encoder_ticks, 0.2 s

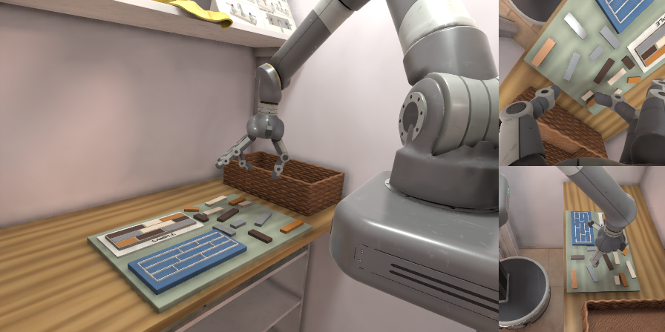R joints 55 37 33 104 -35 52 -62, 543 -257 178, 5 5 -100, 81 58 7, 60, tips 0 -52 176, 30 121 160, 0 31 161, -30 121 160. Torso joints 881. Base. Camera 40 512 441, 55 -79 -27, -81 -59 6
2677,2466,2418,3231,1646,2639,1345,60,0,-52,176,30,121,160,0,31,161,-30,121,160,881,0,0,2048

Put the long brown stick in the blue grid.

2602,2515,2366,3216,1655,2562,1511,43,0,-40,163,30,125,157,0,24,160,-30,125,157,881,0,0,2048
